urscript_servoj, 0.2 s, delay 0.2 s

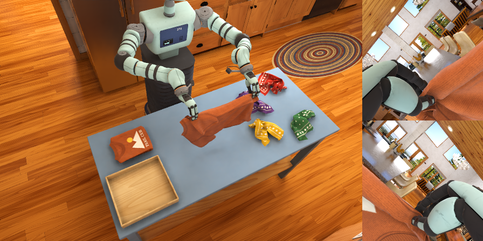R joints 97 55 -76 78 61 -59 79, 718 -190 1198, 50 0 -87, 87 0 50, 0, tips 13 34 103, 19 47 105, 2 47 105. L joints 82 39 -43 74 51 -78 70, 720 139 1198, 49 0 -87, -87 0 -49, 2, tips 14 -33 103, 18 -48 106, 4 -48 104. Torso joints 281. Base. Camera 1256 -542 2098, -50 27 -82, 44 90 3
servoj([1.6920, 0.9618, -1.3230, 1.3611, 1.0677, -1.0272, 1.3820]) # right
rq_move(255) # right
set_thumb([0.013, 0.034, 0.103]) # right
set_index([0.019, 0.047, 0.105]) # right
set_middle([0.002, 0.047, 0.105]) # right
servoj([1.4333, 0.6745, -0.7493, 1.2993, 0.8853, -1.3558, 1.2164]) # left
rq_move(248) # left
set_thumb([0.014, -0.033, 0.103]) # left
set_index([0.018, -0.048, 0.106]) # left
set_middle([0.004, -0.048, 0.104]) # left
set_torso([0.281])
set_base([0.000, 0.000, 0.0000])

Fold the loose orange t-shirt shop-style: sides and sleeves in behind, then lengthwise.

servoj([1.6554, 0.9405, -1.3153, 1.2767, 0.9561, -0.9132, 1.3544]) # right
set_thumb([0.016, 0.056, 0.092]) # right
set_index([0.017, 0.030, 0.097]) # right
set_middle([0.004, 0.038, 0.100]) # right
servoj([1.4535, 0.6320, -0.8045, 1.2073, 0.7608, -1.2149, 1.2245]) # left
rq_move(255) # left
set_thumb([0.016, -0.057, 0.091]) # left
set_index([0.016, -0.029, 0.097]) # left
set_middle([0.004, -0.040, 0.100]) # left
set_base([0.000, 0.000, 0.0001])
